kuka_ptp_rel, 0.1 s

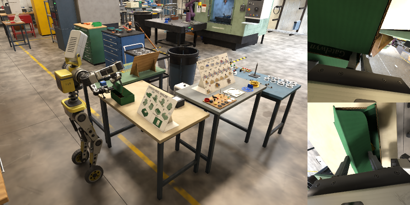R joints 106 16 -117 104 78 -66 7, 460 -38 174, 35 -4 -94, -93 10 -35, 54. L joints 50 29 -109 108 -47 -90 112, 454 73 117, 100 -6 -2, 6 100 -3, 14. Torso joints 462. Base. Camera -588 -1883 1120, 56 67 -48, 77 -64 0

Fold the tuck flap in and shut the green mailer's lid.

R: GRIP(55.7)
L: GRIP(15.4)
